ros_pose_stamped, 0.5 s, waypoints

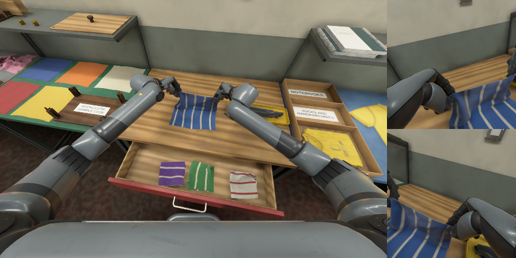R 667 -116 893, 22 38 -90, 97 -16 16, 0, tips 15 40 124, 24 53 126, 6 51 125, -14 43 56. L 702 77 893, 8 -46 -88, -97 15 -17, 0, tips 16 -42 123, 24 -55 124, 6 -52 124, -14 -42 56. Base. Head 0 55. Camera 122 0 1405, 57 0 -82, 0 -100 0
right_pose: {position: {x: 0.6669, y: -0.1156, z: 0.8929}, orientation: {x: -0.732, y: -0.643, z: -0.212, w: 0.074}}
right_gripper: {position: 0.0000}
right_thumb: {thumb_x: 0.0153, thumb_y: 0.0397, thumb_z: 0.1243}
right_index: {index_x: 0.0240, index_y: 0.0532, index_z: 0.1257}
right_middle: {middle_x: 0.0056, middle_y: 0.0508, middle_z: 0.1247}
right_ring: {ring_x: -0.0136, ring_y: 0.0428, ring_z: 0.0561}
left_pose: {position: {x: 0.7016, y: 0.0770, z: 0.8932}, orientation: {x: 0.617, y: -0.749, z: 0.211, w: 0.118}}
left_gripper: {position: 0.0000}
left_thumb: {thumb_x: 0.0163, thumb_y: -0.0423, thumb_z: 0.1226}
left_index: {index_x: 0.0242, index_y: -0.0549, index_z: 0.1243}
left_middle: {middle_x: 0.0056, middle_y: -0.0516, middle_z: 0.1239}
left_ring: {ring_x: -0.0135, ring_y: -0.0425, ring_z: 0.0563}
base: {forward: 0.0000, left: 0.0000, turn_left: 0.000}
head: {pan: -0.001, tilt: 0.959}

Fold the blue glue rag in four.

right_pose: {position: {x: 0.6379, y: -0.1105, z: 0.8733}, orientation: {x: -0.717, y: -0.649, z: -0.254, w: 0.021}}
right_gripper: {position: 0.0003}
right_thumb: {thumb_x: 0.0193, thumb_y: 0.0633, thumb_z: 0.1148}
right_index: {index_x: 0.0231, index_y: 0.0397, index_z: 0.1207}
right_middle: {middle_x: 0.0056, middle_y: 0.0403, middle_z: 0.1189}
right_ring: {ring_x: -0.0135, ring_y: 0.0428, ring_z: 0.0561}
left_pose: {position: {x: 0.6741, y: 0.0821, z: 0.8740}, orientation: {x: 0.593, y: -0.760, z: 0.256, w: 0.072}}
left_thumb: {thumb_x: 0.0187, thumb_y: -0.0587, thumb_z: 0.1160}
left_index: {index_x: 0.0233, index_y: -0.0455, index_z: 0.1204}
left_middle: {middle_x: 0.0056, middle_y: -0.0439, middle_z: 0.1199}
left_ring: {ring_x: -0.0134, ring_y: -0.0425, ring_z: 0.0562}
